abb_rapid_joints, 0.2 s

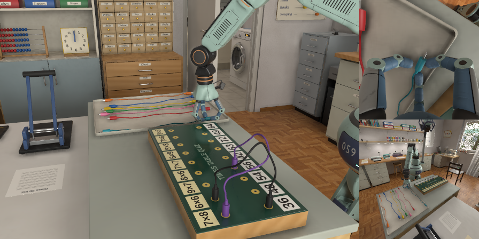R joints 43 53 83 0 43 -129, 384 -407 6, -9 -1 -100, 8 100 -2, 27, tips 0 -21 133, 19 11 132, -19 10 133. Torso joints 302. Base. Camera 765 611 436, -24 -90 -37, -97 26 0
MoveAbsJ [43.5,53.1,83.1,0.4,42.7,-129.0], vmax, fine, tool0;
g_MoveTo 27.4;
Set_thumb [0.0,-21.4,132.7];
Set_index [19.1,11.2,132.2];
Set_middle [-18.9,10.4,133.0];
Set_torso [302.0];
Set_base [0.0,0.0,0.0];

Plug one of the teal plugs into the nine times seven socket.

MoveAbsJ [43.5,53.5,82.7,0.0,42.8,-128.7], vmax, fine, tool0;
g_MoveTo 28.4;
Set_thumb [0.0,-22.1,132.5];
Set_index [19.2,11.2,132.2];
Set_middle [-21.2,10.1,134.8];
